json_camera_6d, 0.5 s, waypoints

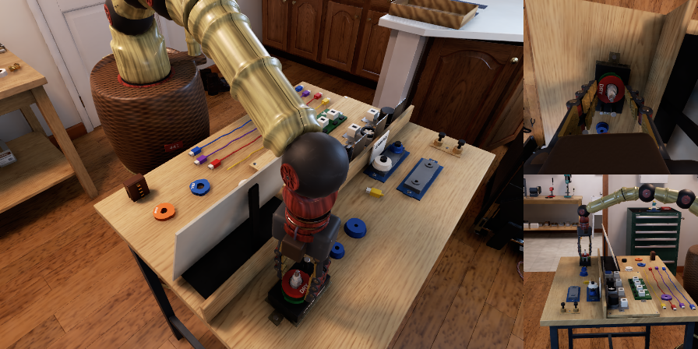R 66 190 586, 0 73 69, -85 -36 38, 51. Base. Camera 612, -1 -73 -68
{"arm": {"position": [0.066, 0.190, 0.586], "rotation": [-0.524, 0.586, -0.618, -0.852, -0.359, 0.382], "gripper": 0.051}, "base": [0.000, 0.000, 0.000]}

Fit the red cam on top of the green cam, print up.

{"arm": {"position": [0.066, 0.197, 0.595], "rotation": [-0.525, 0.585, -0.618, -0.851, -0.360, 0.382], "gripper": 0.040}, "base": [0.000, 0.000, 0.000]}
